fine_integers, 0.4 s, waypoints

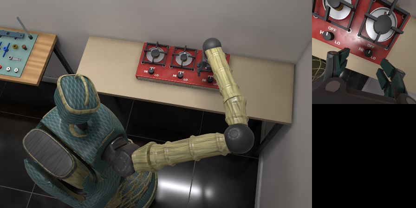R 703 -226 981, 0 0 -100, 56 -83 0, 84. Base. Camera -60 -636 2482, 27 31 -91, 63 -77 -8
70280,-22637,98095,29998,9282,-28,8383,0,0,0

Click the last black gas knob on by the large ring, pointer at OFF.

66328,-19115,104043,29365,11126,-93,11200,0,2,-4
